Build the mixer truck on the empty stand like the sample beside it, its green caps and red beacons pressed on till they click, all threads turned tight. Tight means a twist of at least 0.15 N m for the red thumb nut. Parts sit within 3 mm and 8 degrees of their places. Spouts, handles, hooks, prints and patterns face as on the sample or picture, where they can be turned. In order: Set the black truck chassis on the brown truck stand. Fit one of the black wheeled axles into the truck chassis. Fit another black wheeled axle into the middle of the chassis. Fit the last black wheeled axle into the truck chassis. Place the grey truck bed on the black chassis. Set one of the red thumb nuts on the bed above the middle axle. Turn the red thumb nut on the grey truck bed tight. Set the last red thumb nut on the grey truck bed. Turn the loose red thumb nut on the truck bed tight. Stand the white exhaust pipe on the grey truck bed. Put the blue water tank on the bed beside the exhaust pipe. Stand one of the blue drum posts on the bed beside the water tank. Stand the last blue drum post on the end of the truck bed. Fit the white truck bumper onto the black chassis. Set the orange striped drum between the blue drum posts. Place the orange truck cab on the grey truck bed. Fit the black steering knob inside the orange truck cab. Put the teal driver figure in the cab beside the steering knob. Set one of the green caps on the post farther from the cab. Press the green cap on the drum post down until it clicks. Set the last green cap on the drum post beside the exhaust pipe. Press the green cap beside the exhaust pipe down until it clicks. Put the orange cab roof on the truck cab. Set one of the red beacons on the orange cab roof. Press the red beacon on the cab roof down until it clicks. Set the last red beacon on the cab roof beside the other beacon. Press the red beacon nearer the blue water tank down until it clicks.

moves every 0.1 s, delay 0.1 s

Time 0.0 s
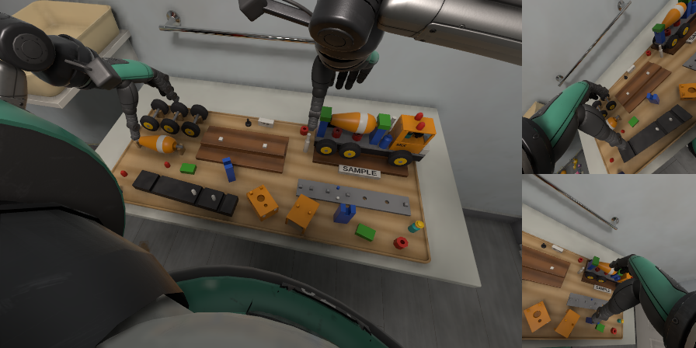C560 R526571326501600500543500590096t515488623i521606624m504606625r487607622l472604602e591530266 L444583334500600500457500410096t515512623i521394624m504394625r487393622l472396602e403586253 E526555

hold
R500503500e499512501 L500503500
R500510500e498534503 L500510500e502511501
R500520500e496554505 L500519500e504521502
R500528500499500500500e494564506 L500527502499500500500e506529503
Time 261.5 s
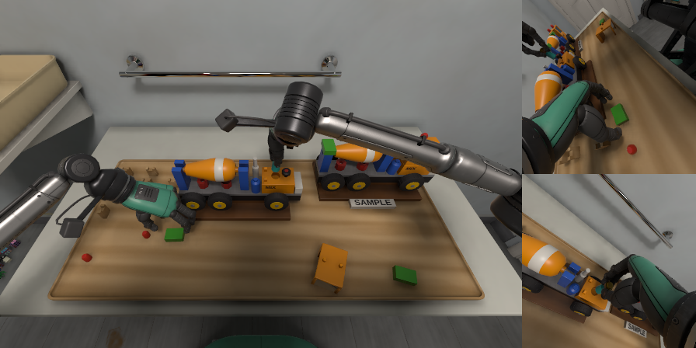C552 R509597337501600500500500600006t515536624i524555625m505558625r490543556l478542551e589561284 L446627311499600500400499494061t515492624i524415626m506415625r490460566l479461559e389579237 E500543

Rt502513496
hold
R500501500501500499500
R499503499504500497500
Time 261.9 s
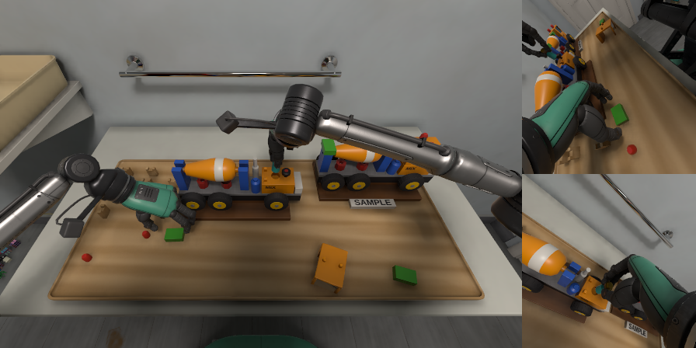C552 R510597337500600500500500600006t515535624i524555625m505558625r490543556l478542551e589561284 L446627311499600500400499494061t515492624i524415626m506415625r490460566l479461559e389579237 E500543

R498504498506500495500
R497505498506500495500
R498505499
R499507499501500498500
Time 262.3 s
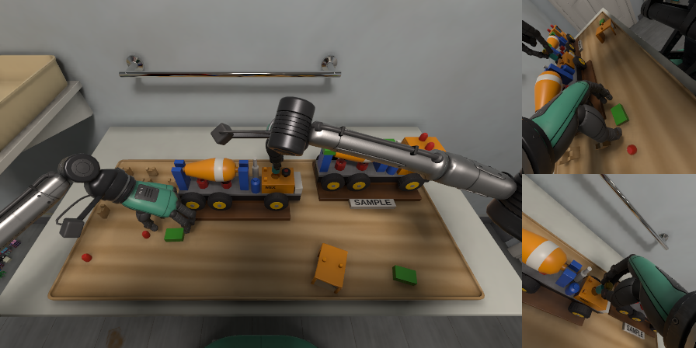C552 R509599337506600507500493600006t515535624i524555625m505558625r490543556l478542551e588561285 L446627311499600500400499494061t515492624i524415626m506415625r490460566l479461559e389579237 E500543

R501507499501500499500
R500506499
R500506500
R500506500
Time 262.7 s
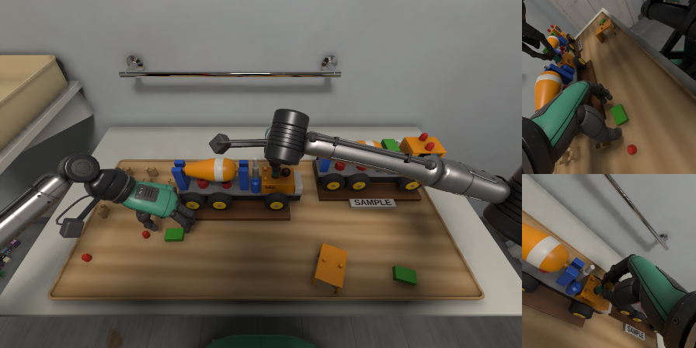C552 R509601337507599509500491600006t515535624i524555625m505558625r490543556l478542551e588562284 L446627311499600500400499494061t515492624i524415626m506415625r490460566l479461559e389579237 E500543

R500506500
R501506500
R500506500
R500505500
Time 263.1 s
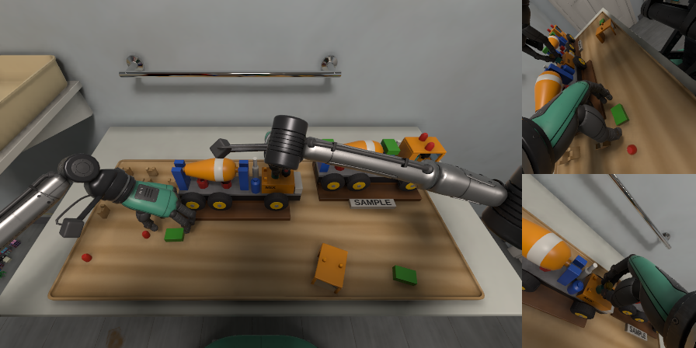C552 R509604337507599508500492600006t515535624i524555625m505558625r490543556l478542551e588563284 L446627311499600500400499494061t515492624i524415626m506415625r490460566l479461559e389579237 E500543

R500505500t503513496i497491497
R500505499
R500506499
Rt503515495i498490496m500492496
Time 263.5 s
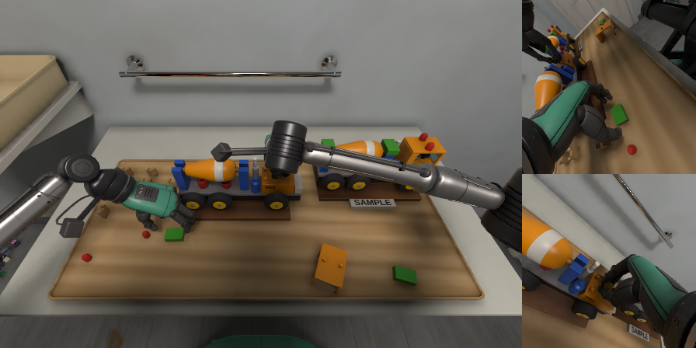C552 R509606337507599509500491600006t515535624i523555626m505558625r490543556l478542551e588564283 L446627311499600500400499494061t515492624i524415626m506415625r490460566l479461559e389579237 E500543

Rt503517494i498489496m500491496 L500500500
R500500500t504519493i498488495m500489495
hold
hold
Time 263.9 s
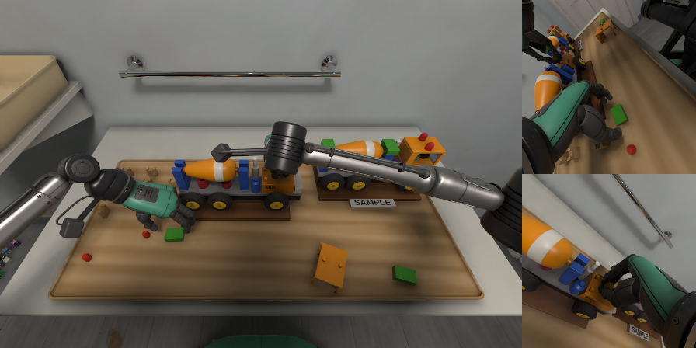C552 R509605337507599509500491600006t515535624i524555626m505558625r490543556l478542551e587564284 L446627311499600500400499494061t515492624i524415626m506415625r490460566l479461559e389579237 E500543

Rm500490495
hold
hold
Rt502511496i498494497m500494497 L501505500
R501500499t500501500i500499500m500499500 L501511499
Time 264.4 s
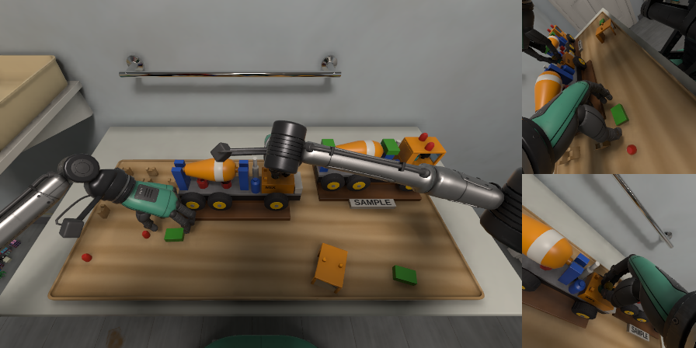C552 R509605337507599509500491600006t515535624i524554625m506558625r490543556l478542551e587564283 L446627311499600500400499494061t515492624i524415626m506415625r490460566l479461559e389579237 E500543

Rt500499500i500501500m500501500 L501514498
R500500500t500498500i500501500m500502500 L501513499t500497500i500502500m500503500
Rt500498500i500502500m500503500 L501510500t500491500i500508500m500508500
Rt500497500i500502500m500503500 L500508500t500488500i500511500m500512500
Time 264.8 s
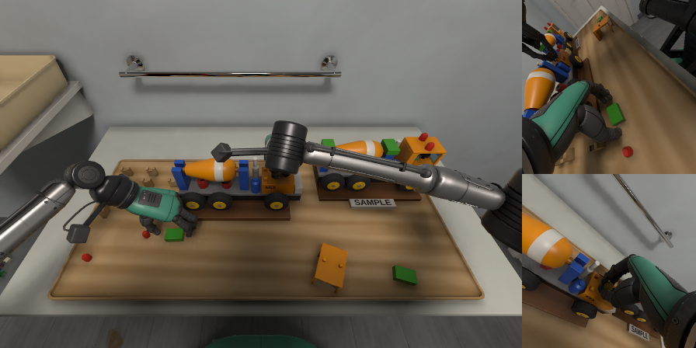C552 R509605337507599508500492600010t514533624i524556626m506559625r490543556l478542551e587564283 L446632311499600500400499494059t515490624i524416626m506416625r490460566l479461559e390581236 E500543

Rt501492500i500512500m500508500r500499502l500499501 L500504500t500489500i500512500m500512500
R500498500t501491500r500498506l501498505 Lt501500500i500501500m500501500
R500489500t500495500r500499505l500499504 Lt501492499i499504499m500503499r500500499l500500499
R502479498500499500500t500499500i499503500r500499503l500499503 L500500500t502479495i499509498m500508497r500500497l500500497
